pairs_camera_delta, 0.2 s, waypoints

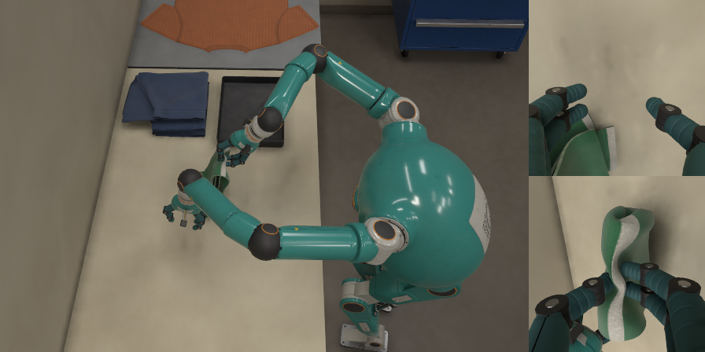R -126 -54 1830, -61 46 65, 79 36 50, 4, tips 0 -9 144, 12 12 146, -12 12 146. L -251 140 1825, -19 53 82, -97 -21 -9, 60, tips 0 39 145, 12 -38 147, -12 -38 147. Base. Camera 1651, 0 -58 -81

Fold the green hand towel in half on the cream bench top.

R: position x=-10 y=-12 z=-16 rotation rx=+0.2 ry=+1.3 rz=-0.9 grip=-4 thumb thumb_x=+0 thumb_y=+13 thumb_z=-7 index index_x=+0 index_y=-12 index_z=-5 middle middle_x=+0 middle_y=-11 middle_z=-4 | L: position x=+5 y=+8 z=-6 rotation rx=-0.1 ry=+0.3 rz=-0.3 grip=-1 thumb thumb_x=+0 thumb_y=-1 thumb_z=+0 index index_x=+0 index_y=+1 index_z=+0 middle middle_x=+0 middle_y=+0 middle_z=-1 | base forward=+0 left=+0 turn_left=+0.0
